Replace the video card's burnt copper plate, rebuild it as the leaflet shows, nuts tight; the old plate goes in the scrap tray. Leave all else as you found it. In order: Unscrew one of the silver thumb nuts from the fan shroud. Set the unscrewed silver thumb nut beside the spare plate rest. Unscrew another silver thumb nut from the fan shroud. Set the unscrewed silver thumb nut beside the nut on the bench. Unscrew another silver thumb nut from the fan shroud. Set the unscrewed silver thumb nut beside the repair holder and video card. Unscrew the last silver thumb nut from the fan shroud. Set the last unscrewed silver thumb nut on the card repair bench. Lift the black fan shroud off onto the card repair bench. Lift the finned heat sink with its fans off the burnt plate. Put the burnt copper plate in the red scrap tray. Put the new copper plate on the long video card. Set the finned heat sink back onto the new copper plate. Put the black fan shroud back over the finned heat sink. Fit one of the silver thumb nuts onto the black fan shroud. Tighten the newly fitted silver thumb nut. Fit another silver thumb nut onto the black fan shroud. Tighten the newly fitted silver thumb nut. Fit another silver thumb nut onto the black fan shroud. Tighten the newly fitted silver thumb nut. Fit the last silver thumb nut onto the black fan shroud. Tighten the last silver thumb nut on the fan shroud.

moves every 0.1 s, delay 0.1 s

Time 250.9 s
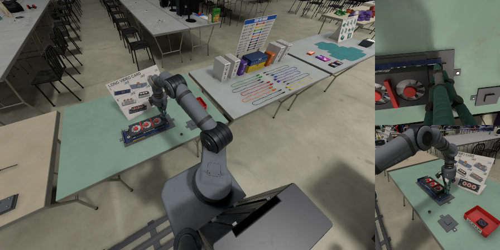C553 R458685412500600501550499586011e491588370

R499513500499560500500
R499513500500560499500
R499513500500561499500
R500513501499561500500
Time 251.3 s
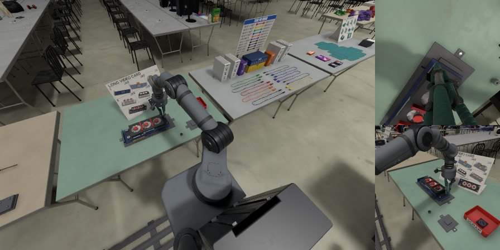C553 R458685412500600501599500515011e491588370

R500513501499561500500
R500513501500560500500
R500513501500560499500e501510500
R500513501499561499500
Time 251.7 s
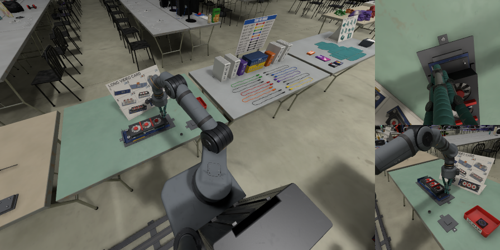C553 R458685412500600501574501433010e492588370

R499513500499561500500
R500513500500561499500
R500513499500561499500
R500513499499561499500
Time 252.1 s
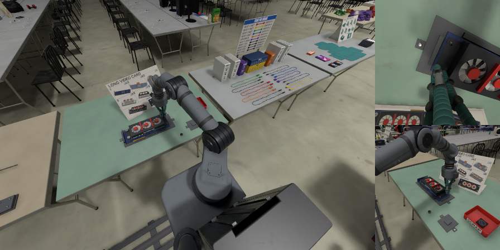C553 R458685412500600501495501400010e492590370

R499513499499561500500e501509500
R499512499499557500500e503510499
R499506499500536499500
R498498498499514499500
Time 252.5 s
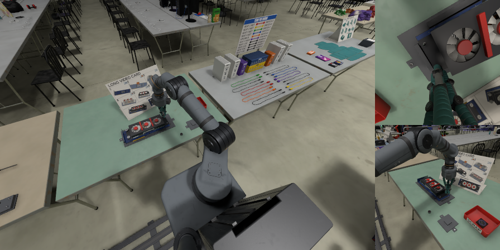C553 R458685412499600501421500439010e493590369

R498488499
R500479500
R501484499
hold
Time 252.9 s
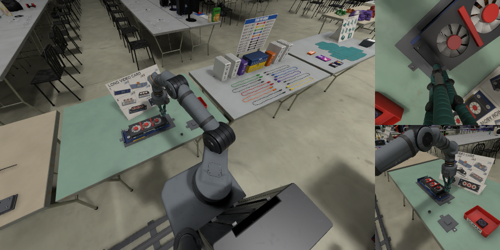C553 R459680411500600500414500449011e494587368

R499501500
hold
R501499500500500500517
R503493498500496500500
